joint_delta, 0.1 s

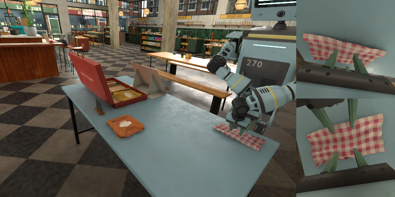R joints 83 -4 -121 94 49 -70 116, 340 64 43, 35 1 -94, 1 -100 0, 48. L joints 84 8 -115 62 -73 72 -129, 422 60 44, -35 0 -94, 1 -100 0, 47. Torso joints 511. Base. Camera 1336 298 588, -59 -69 -41, -77 64 4

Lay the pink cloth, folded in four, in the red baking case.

R497500498496498502499500 L495498500493499498497500 B500500500
